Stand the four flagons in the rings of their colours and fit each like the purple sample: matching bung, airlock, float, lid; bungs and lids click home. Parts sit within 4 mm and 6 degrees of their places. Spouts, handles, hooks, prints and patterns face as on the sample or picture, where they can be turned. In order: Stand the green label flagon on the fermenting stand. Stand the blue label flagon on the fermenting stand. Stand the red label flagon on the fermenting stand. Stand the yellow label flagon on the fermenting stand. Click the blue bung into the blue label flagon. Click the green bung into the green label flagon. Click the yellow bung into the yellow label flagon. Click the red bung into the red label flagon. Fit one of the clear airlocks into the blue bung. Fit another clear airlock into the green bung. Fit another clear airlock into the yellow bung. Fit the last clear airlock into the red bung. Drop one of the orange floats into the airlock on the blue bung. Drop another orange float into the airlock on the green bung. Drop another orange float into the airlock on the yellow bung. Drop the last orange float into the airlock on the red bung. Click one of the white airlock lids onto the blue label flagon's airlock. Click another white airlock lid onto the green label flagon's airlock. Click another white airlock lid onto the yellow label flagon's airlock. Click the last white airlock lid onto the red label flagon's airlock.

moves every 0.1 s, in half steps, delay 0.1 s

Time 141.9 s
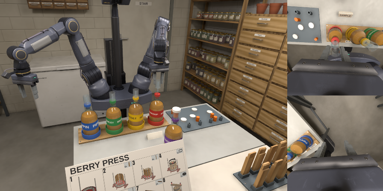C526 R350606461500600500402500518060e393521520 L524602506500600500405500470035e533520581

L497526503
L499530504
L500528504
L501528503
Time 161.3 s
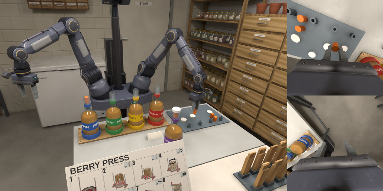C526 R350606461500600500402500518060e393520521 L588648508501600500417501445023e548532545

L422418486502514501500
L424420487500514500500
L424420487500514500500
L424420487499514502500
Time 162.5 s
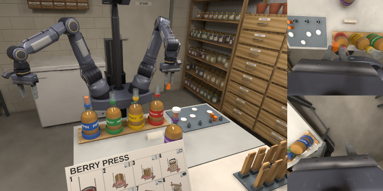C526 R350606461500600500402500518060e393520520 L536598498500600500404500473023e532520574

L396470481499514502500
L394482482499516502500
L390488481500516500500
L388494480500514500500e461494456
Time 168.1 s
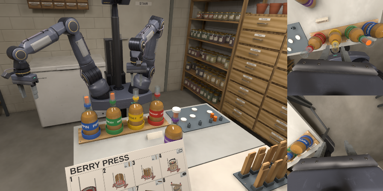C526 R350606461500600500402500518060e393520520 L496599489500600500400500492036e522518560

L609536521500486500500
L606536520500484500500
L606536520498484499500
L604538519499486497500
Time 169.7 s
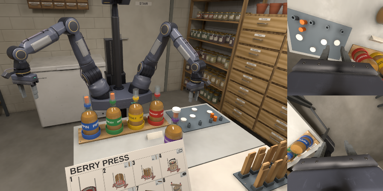C526 R350606461500600500402500518060e393520520 L587633504500600500414500448036e544528550

L606538520500486500500
L602536519498488499500
L606538518499488497500
L602540519501488498500
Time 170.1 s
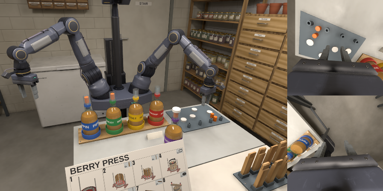C526 R350606461500600500402500518060e393520520 L608640508500600500419500441036e553536544

L596544516500488500500
L586548515498490499500
L558550511499494497500
L528546506499496497500
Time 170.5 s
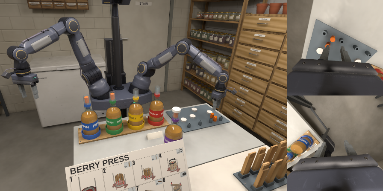C526 R350606461500600500402500518060e393520520 L629652511500600500424500435036e567553539

L506526502
hold
hold
hold
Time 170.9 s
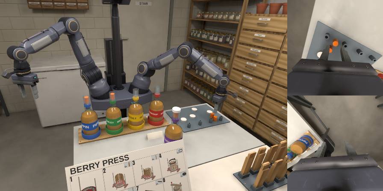C526 R350606461500600500402500518060e393520520 L629656512500600500425500434036e569555539

hold
hold
L498498499
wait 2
L497498501
hold
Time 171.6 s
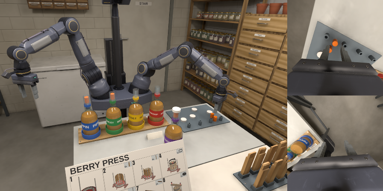C526 R350606461500600500402500518060e393520520 L629655511501600500425500434036e568555539

hold
L499514502
L499530502
L499540502
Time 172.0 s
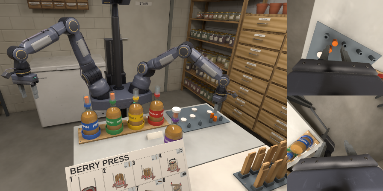C526 R350606461500600500402500518060e393520520 L629656511501600500425500434036e569555538

L499540502
L497534501
L499524502500500500500
L499512502
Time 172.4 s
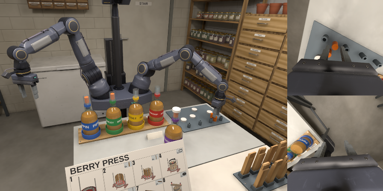C526 R350606461500600500402500518060e393520520 L629665511500600500425500434036e571560537

hold
hold
L497498501500500500484
hold
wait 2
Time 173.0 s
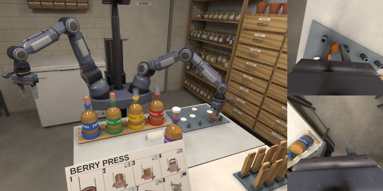C526 R350606461500600500402500518060e393520520 L629667511500600500425500434029e571561537

hold
hold
L500498500500500500497
hold
hold
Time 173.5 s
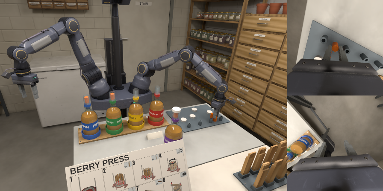C526 R350606461500600500402500518060e393520520 L629666511500600500425500434023e571561537

hold
L495476502
L485452501500502500500
L461434496500506500500
L436430493500508500500
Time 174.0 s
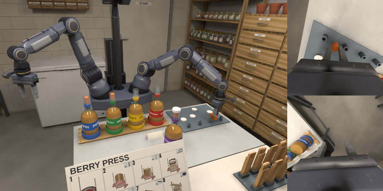C526 R350606461500600500402500518060e393520520 L628662511500600500424500435023e570557537

L422430492500510500500
L414436491500510500500
L410438490500510500500
L410440490500510500500
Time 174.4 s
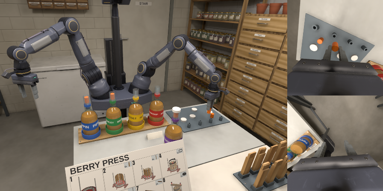C526 R350606461500600500402500518060e393520520 L610646509501600499420500441023e555538543

L409438492501512503500
L409440492501512503500e444454535
L410440490500514500500
L410440490500514500500
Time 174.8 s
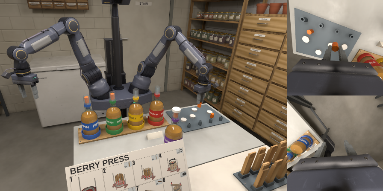C526 R350606461500600500402500518060e393520520 L593634507500600500415500447023e546529549

L410440490501512503500
L410440490501512503500
L412440491500514500500
L409440492500514500500
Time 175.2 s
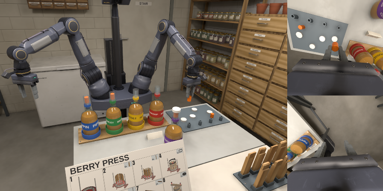C526 R350606461500600500402500518060e393520520 L574622504500600500411500455023e537523561

L411442493500514500500
L410440490499514502500
L412440491499514502500
L412440491502514501500
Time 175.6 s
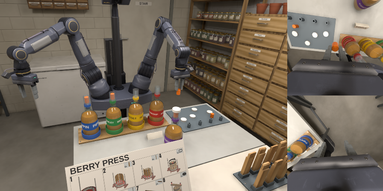C526 R350606461500600500402500518060e393520520 L554609502501600499406500465023e533520572

L412442491502512501500
L410440490499512502500
L407440491499512502500
L409444492500512500500
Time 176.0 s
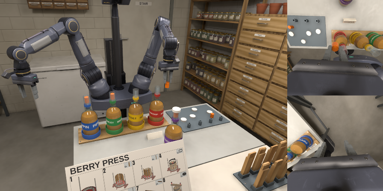C526 R350606461500600500402500518060e393520520 L535596499500600500403500474023e532520576

L407450491500512500500
L404462490499512502500
L397486490499512502500
L399512490500512500500
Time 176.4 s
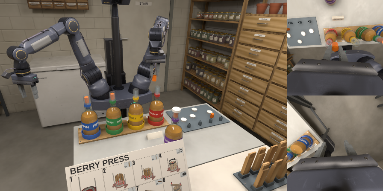C526 R350606461500600500402500518060e393520520 L514586497501600499401500483023e530519574

L403528492502510501500
L414534491499508502500
L440538495499506502500
L467538498499504502500
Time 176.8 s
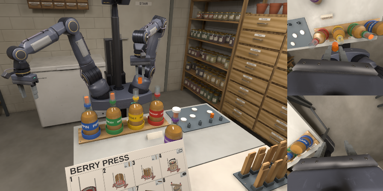C526 R350606461500600500402500518060e393520520 L493590494501600500400501491023e524518565

L489524502
L499508504500502500500
hold
hold
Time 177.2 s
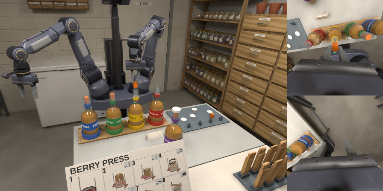C526 R350606461500600500402500518060e393520520 L489596494500600500400500493023e522518562

hold
hold
L503498503
hold
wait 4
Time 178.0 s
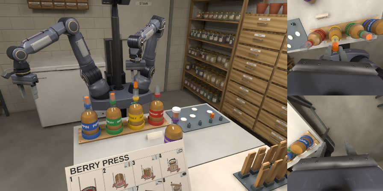C526 R350606461500600500402500518060e393520520 L489596494500600500400500493023e523518562

hold
L502514505
L502530505
L502534505
L501532503e489498494
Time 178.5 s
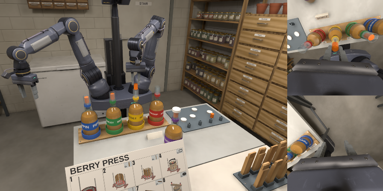C526 R350606461500600500402500518060e393520520 L489601494500600500400500493023e522518561

L501528503
L499526504
L501516503
L501508503499500502513
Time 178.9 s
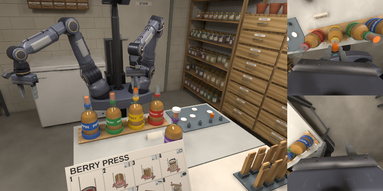C526 R350606461500600500402500518060e393520520 L489606494500600500400500493023e521518560

hold
hold
hold
hold
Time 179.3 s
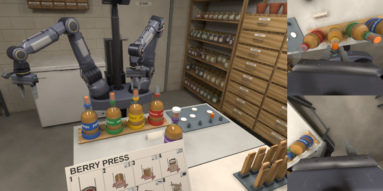C526 R350606461500600500402500518060e393520520 L489607494500600500400500493036e521518560

hold
hold
hold
hold
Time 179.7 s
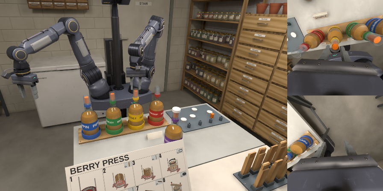C526 R350606461500600500402500518060e393520520 L489607494500600500400500493036e521518560

hold
hold
hold
L511480504500498500500
L527462508500496500500
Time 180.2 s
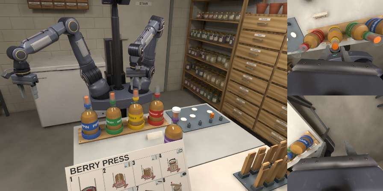C526 R350606461500600500402500518060e393520520 L489607494500600500400500493036e521518560

L559462513498494499500
L589474520498492499500
L602488523500488500500
L608496525502488501500
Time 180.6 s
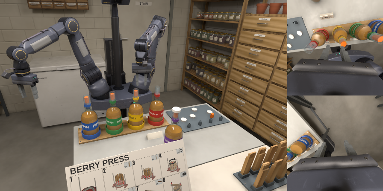C526 R350606461500600500402500518060e393520520 L500600496500600499401500489036e526518567

L609500523501488498500
L609502523501486498500
L606506524500486500500
L604512524500486500500
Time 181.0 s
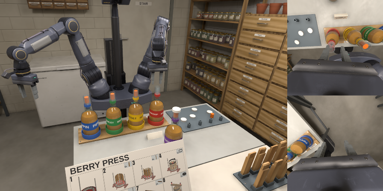C526 R350606461500600500402500518060e393520520 L526600502500600500402500478036e532520578

L605518522501486498500
L603524521499486497500
L601530520498484499500
L601536522500484500500
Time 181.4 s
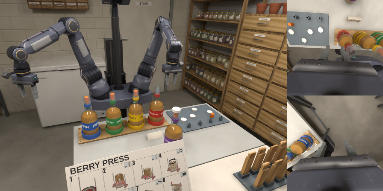C526 R350606461500600500402500518060e393520520 L549605506500600500405500468036e534520578

L595542520501486498500
L593546520501484498500
L592550521500484500500
L590550521498486499500
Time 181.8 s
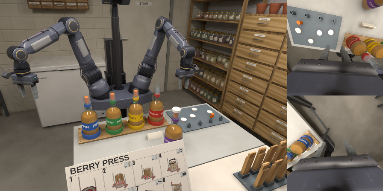C526 R350606461500600500402500518060e393520520 L567613510500600500409500458036e535520572

L591552519499486497500
L591552519501484498500
L590552521500484500500
L592552521498486499500
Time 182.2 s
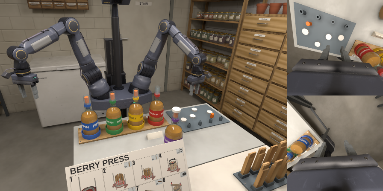C526 R350606461500600500402500518060e393520520 L587625514500600500415500448036e540524560

L592554521499486497500e546542445
L591552519501488498500
L591552519500488500500
L589554520498488499500
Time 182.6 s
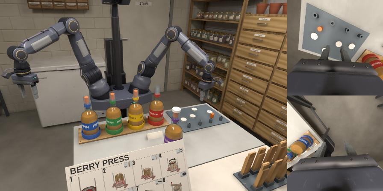C526 R350606461500600500402500518060e393520520 L607636518500600500420500440036e551533548

L585558519499488497500
L574560514499490497500
L544554508500494500500
L519546505500496500500
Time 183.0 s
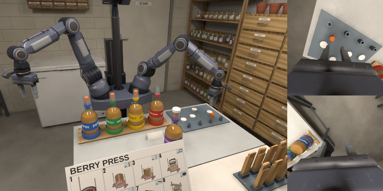C526 R350606461500600500402500518060e393520520 L627651522500600500426500433036e566549542

L504524501
L499508502
hold
hold
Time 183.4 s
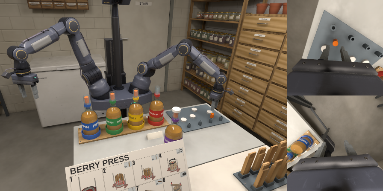C526 R350606461500600500402500518060e393520521 L628656522500600500427500432036e567552541

hold
hold
L496496499
hold
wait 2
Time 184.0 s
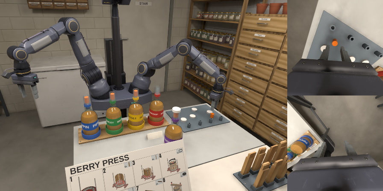C526 R350606461500600500402500518060e393520521 L628655521500600500427500432036e567551541

L499514502
L498530499
L498540499
L497540501
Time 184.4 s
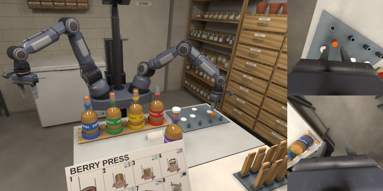C526 R350606461500600500402500518060e393520520 L628658521500600500427500432036e568553541

L497534501
L497524501
L499512502
hold
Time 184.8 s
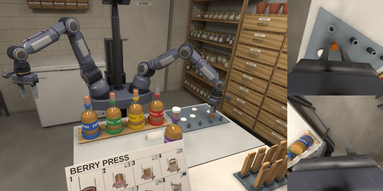C526 R350606461500600500402500518060e393520520 L627666521500600500427500432036e570557539

hold
L500498500500500500484
hold
hold
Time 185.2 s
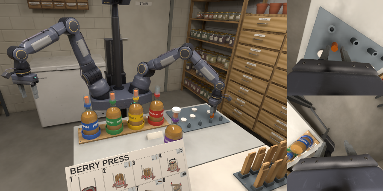C526 R350606461500600500402500518060e393520521 L627666521500600500427500432036e570557539

L497498501
hold
hold
L499498502
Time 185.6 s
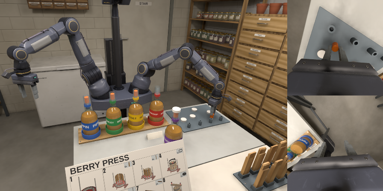C526 R350606461500600500402500518060e393520521 L627666521500600500427500432023e570557539

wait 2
L496476500
L487450500498502499500
L467430496500504500500
L444426494500506500500
